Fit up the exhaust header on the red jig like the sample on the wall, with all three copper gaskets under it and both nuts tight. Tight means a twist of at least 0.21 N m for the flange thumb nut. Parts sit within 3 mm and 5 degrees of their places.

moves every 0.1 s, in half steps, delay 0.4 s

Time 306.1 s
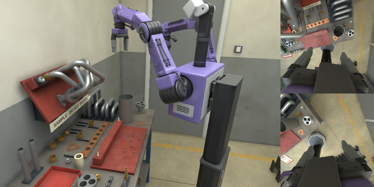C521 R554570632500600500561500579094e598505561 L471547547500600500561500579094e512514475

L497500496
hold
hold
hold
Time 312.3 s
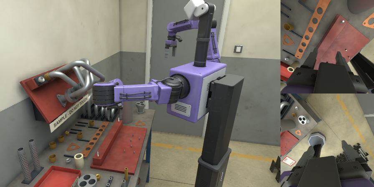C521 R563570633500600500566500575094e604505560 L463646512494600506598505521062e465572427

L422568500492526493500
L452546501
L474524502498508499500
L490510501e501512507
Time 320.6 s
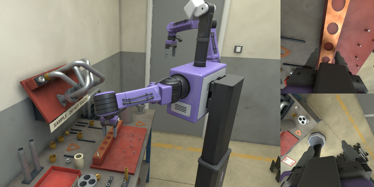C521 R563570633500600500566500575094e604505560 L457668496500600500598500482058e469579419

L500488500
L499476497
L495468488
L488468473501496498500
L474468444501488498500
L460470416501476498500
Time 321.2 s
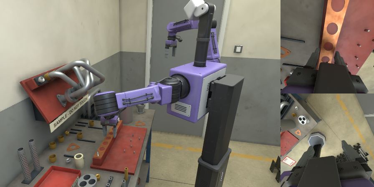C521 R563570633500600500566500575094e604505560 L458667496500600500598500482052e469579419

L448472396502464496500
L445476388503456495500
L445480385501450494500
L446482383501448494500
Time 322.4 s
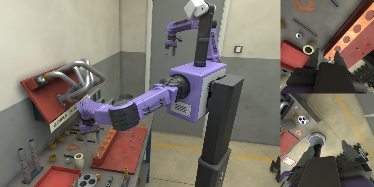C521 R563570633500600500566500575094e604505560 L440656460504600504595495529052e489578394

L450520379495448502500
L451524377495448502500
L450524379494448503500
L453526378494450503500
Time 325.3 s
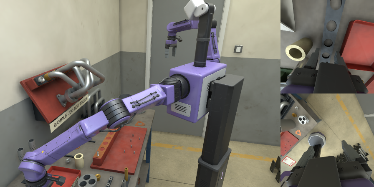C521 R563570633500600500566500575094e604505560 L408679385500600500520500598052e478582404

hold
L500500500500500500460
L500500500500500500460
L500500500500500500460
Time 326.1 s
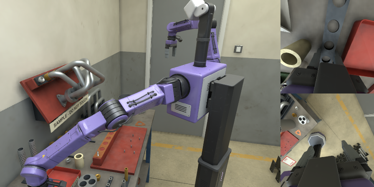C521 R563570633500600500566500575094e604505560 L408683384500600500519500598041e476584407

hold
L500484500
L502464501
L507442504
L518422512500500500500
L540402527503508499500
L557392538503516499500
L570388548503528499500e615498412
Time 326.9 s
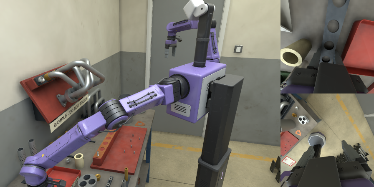C521 R562569633500600500566500575094e604506560 L408681384501600500519500598042e477583406

L575390555500538500500
L580396562501546498500
L582400570502548496500
L582408579503550495500
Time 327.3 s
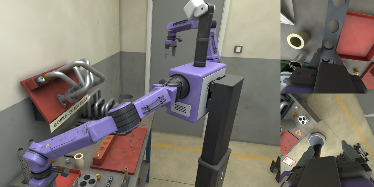C521 R563569633500600500566500575094e604506560 L415668388503600501524499597041e488580394

L580416590503550495500
L575428601504550493500
L567436610506550494500
L559448621505550496500
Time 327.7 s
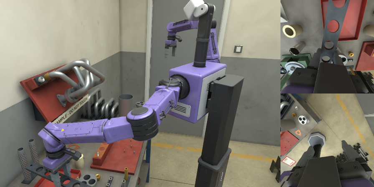C521 R563569633500600500566500575094e604506560 L427653398504600500546498589042e504579384

L552460629506550497500
L546472635505550498500
L542484640504550500500
L536496641506552501500
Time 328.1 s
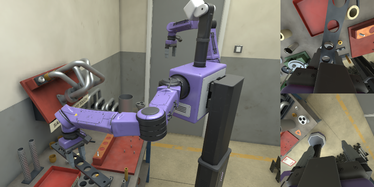C521 R563569633500600500566500575094e604506560 L438643413508600500568495573042e511577381

L533504639505552503500
L531512638506550506500
L529518637505550507500
L529522637503550506500
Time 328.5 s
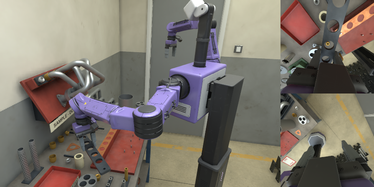C521 R563570633500600500566500575094e604506560 L444639430508600500583493555042e508577382

L529526635503550506500
L529530635503550506500
L530534633503550506500
L530540633503548506500
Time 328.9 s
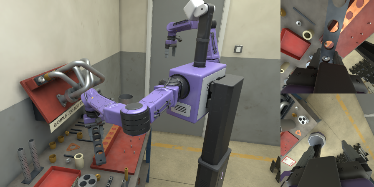C521 R563570633500600500566500575094e604506560 L449642454505600500596495527042e498577387

L530544628503544504500
L527542613501532503500
L521538589502520501500
L516524559502510501500
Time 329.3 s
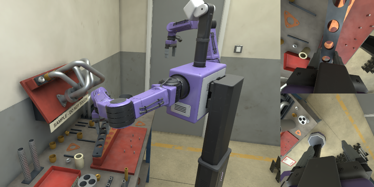C521 R563570633500600500566500575094e604506560 L452647472502600500600498503042e485577397

hold
hold
hold
hold
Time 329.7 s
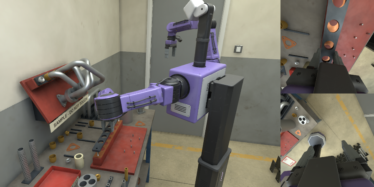C521 R563570633500600500566500575094e604506560 L456656492500600500599500483042e473578411

hold
L502494501
hold
hold
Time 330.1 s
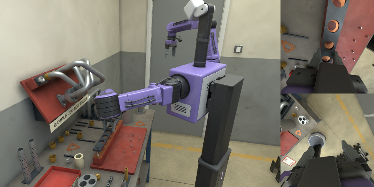C521 R563570633500600500566500575094e604506560 L457657494500600501598500482042e471578415

hold
hold
hold
L503492499
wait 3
L502494501
L502498501
L502504501
L502506501499500502500
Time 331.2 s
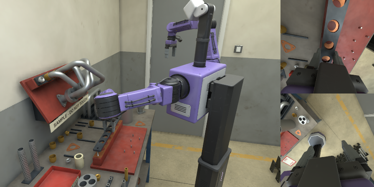C521 R563570633500600500566500575094e604506560 L457657494500600500598500482042e471578414

L502508501
L502506501
L502506501
L503506499
L503508499
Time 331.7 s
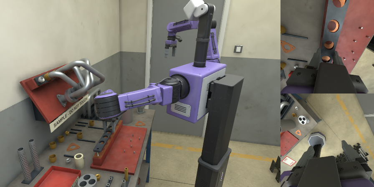C521 R563570633500600500566500575094e604506560 L457659494500600500598500482042e471578415

L503508499
L503508499
L503508499
L503506499
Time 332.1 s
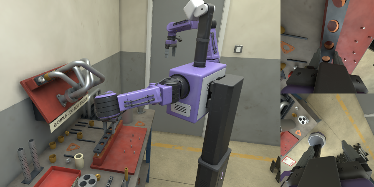C521 R563570633500600500566500575094e604506560 L457661494499600500598500481042e470579416

L502506501
L502506501
L502508501
L502506501
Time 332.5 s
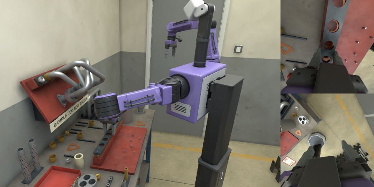C521 R563570633500600500566500575094e604506560 L457663494500600500598500481042e470579416

L502506501
L503504499
hold
L503498499
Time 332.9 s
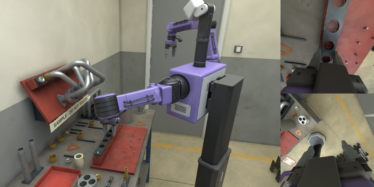C521 R563570633500600500566500575094e604506560 L457665494500600500598500481042e470580417

hold
hold
L502494501500500500500
hold
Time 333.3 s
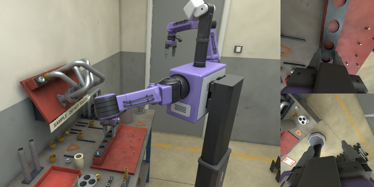C521 R563570633500600500566500575094e604506560 L457667494500600500598500481042e470580417

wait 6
L502494501500500500514
L502498501500500500508
hold
L501504498
hold
hold
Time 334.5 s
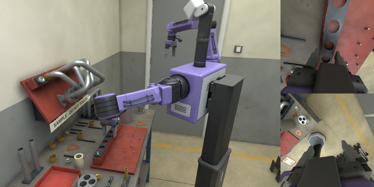C521 R563570633500600500566500575094e604506560 L457666495500600500598500481055e470580417

hold
hold
hold
hold
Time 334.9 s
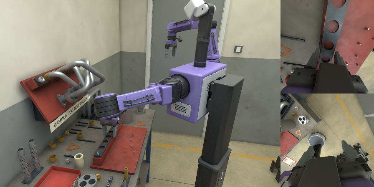C521 R563570633500600500566500575094e604506560 L457667494500600500598500481050e470580417

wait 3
L500500500
hold
hold
L500488500
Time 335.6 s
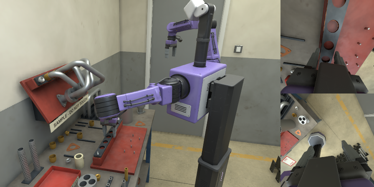C521 R563570633500600500566500575094e604506560 L457667494500600500598500481050e470580417

L499476497
L495464497499500502500
L486460492496502503500
L462464481489504508500
L439468469482508513500
L416478458475512520500
L404486451470514525500
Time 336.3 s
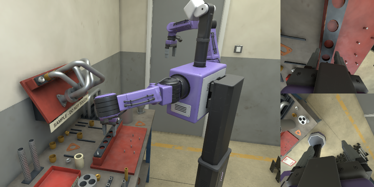C521 R563570633500600500566500575094e604506560 L457664494500600500598500481050e470579416

L395494446467516527500
L389500444463516525500e488502525
L388508438461516522500e486506529
L389516432458516518500e485512535
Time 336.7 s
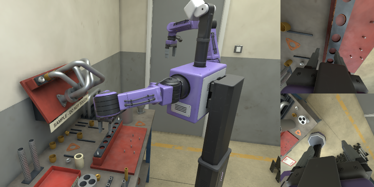C521 R563570633500600500566500575094e604506560 L449659490494600493597505478050e470578416

L391524424455514512500e484516541
L397530418456514505500
L404540413460510498500
L414548411466508495500
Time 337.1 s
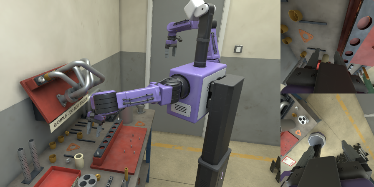C521 R563570633500600500566500575094e604506560 L435658483481596478594512469050e468578420

L432556421476506494500
L449556435
L470544456
L486526476498500499500
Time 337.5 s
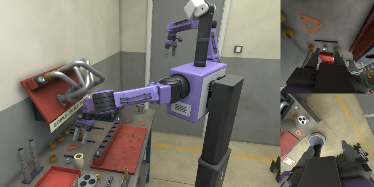C521 R563570633500600500566500575094e604505560 L416663470473586457591507459050e466580426

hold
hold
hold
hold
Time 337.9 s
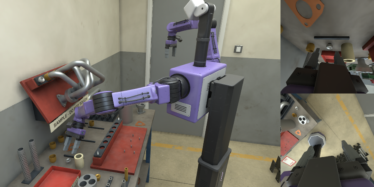C521 R563570633500600500566500575094e604505560 L407671459475582449590500457050e465583430

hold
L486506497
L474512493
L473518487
